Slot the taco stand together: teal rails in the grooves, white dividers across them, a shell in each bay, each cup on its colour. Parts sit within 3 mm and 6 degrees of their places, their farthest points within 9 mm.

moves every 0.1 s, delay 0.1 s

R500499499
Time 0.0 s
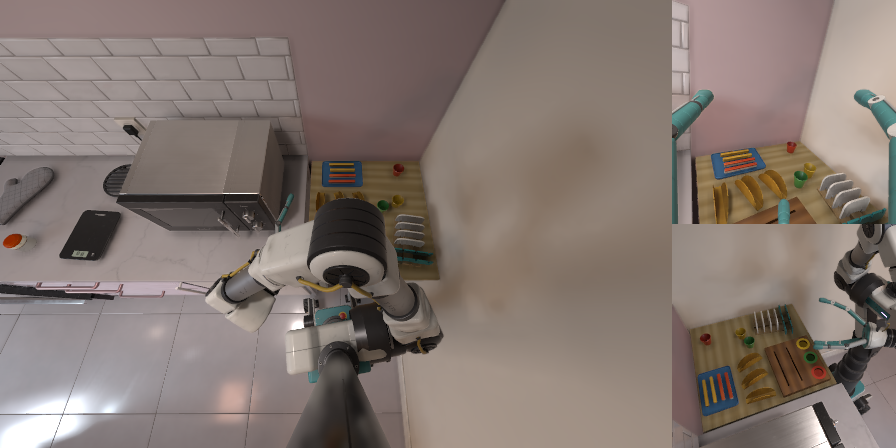C567 R490646316552507585579533449175t500404700i583548700m417548700e506572273

B498503497
B494511490
B488522480
R494499496 B483532470
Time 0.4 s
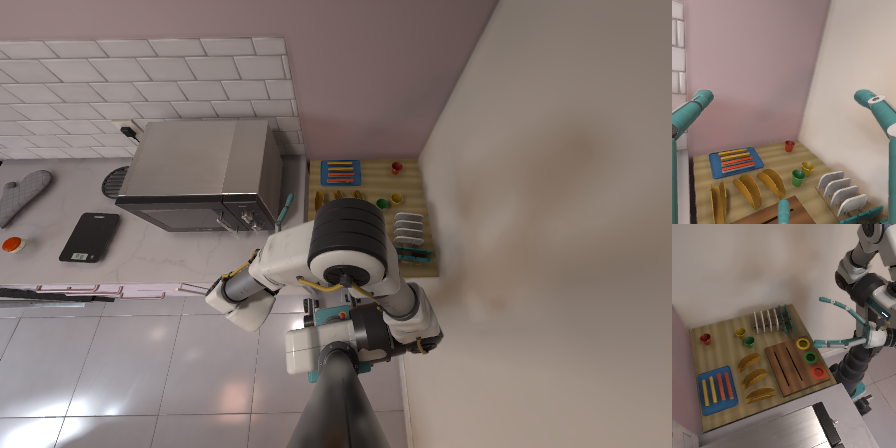C567 R489646315552508585579534449175t500404700i583548700m417548700e504572272

B478542462
B475549455
B472554450
B471556448
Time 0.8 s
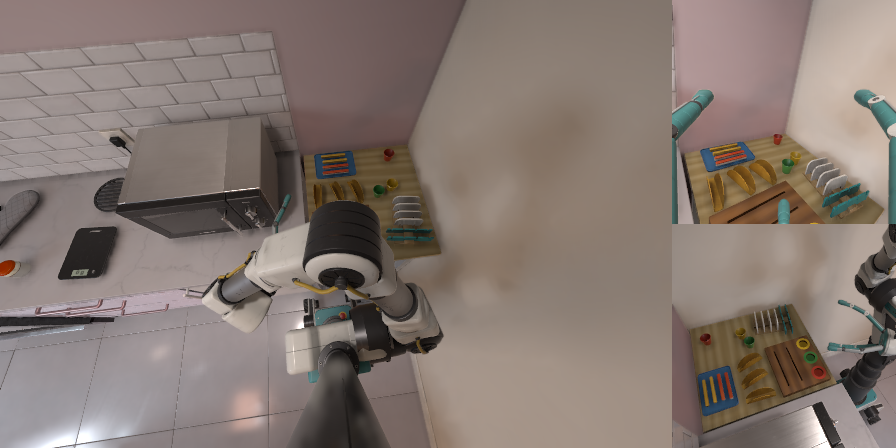C567 R487646315552507585579533449175t500404700i583548700m417548700e504573274

B471556447
B472554449
B474550452
B477545457
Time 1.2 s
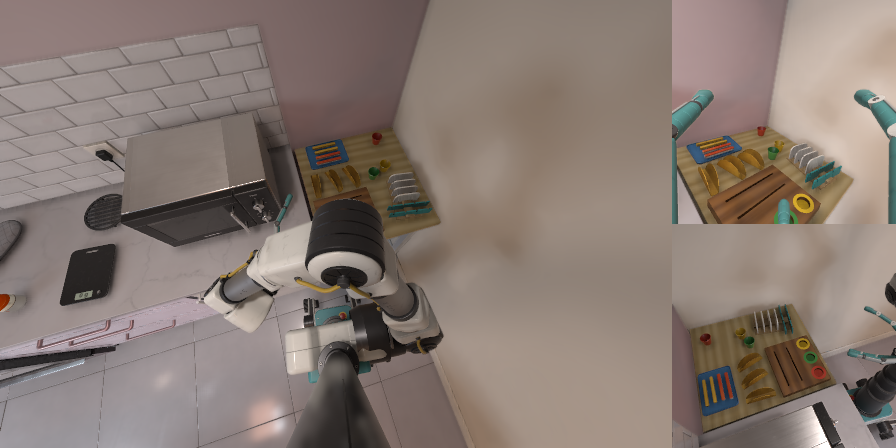C567 R489646316552507585580533449175t500404700i583548700m417548700e507572275

B480538464
B484529473
B490518483
B496508493
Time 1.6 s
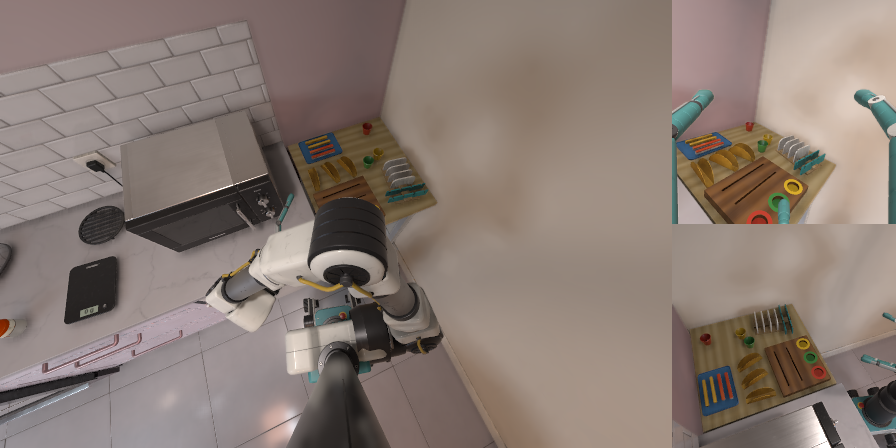C567 R491646316552507585580533449175t500404700i583548700m417548700e510572275

hold
hold
hold
hold
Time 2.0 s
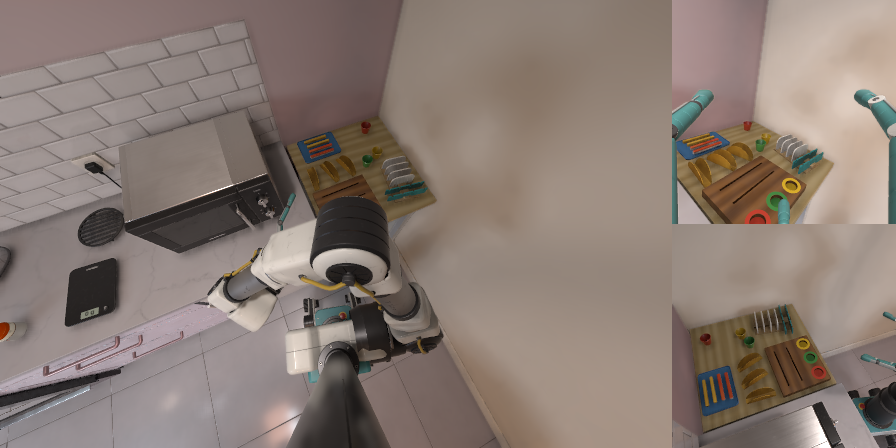C567 R491646316552507585579533449175t500404700i583548700m417548700e508572273

hold
hold
hold
hold
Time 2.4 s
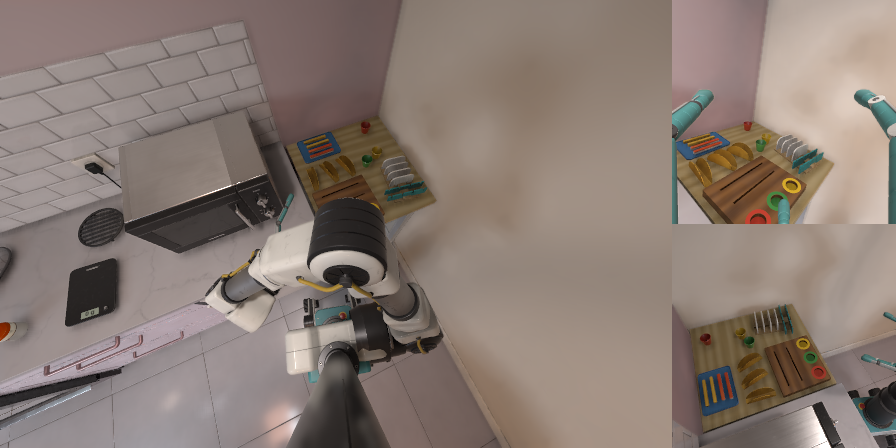C567 R490646316552507585579533449175t500404700i583548700m417548700e507572273

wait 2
R500499499499500499500
R501500501497501498500
R503501503493501496500
R505502506488501494500
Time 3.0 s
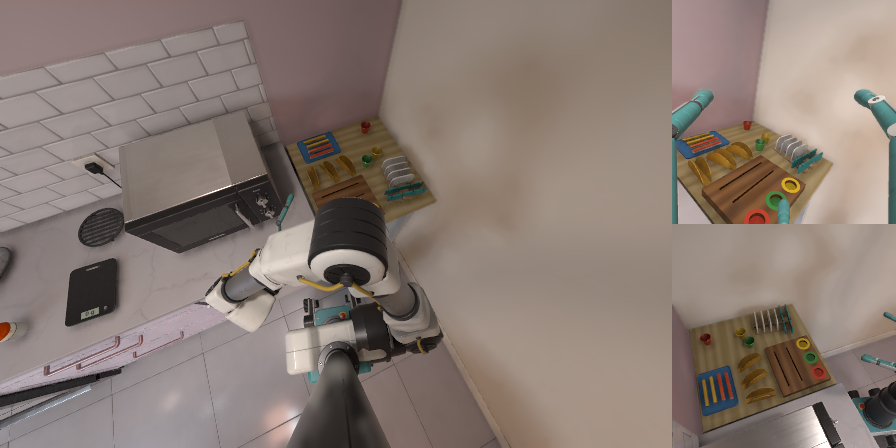C567 R490646316552508585580532449175t500404700i583548700m417548700e507572273

R507502509482501491500e520497520
R510503512478501489500e525497524
R512505514474501487500e530499529
R514508516470499486500e534502534
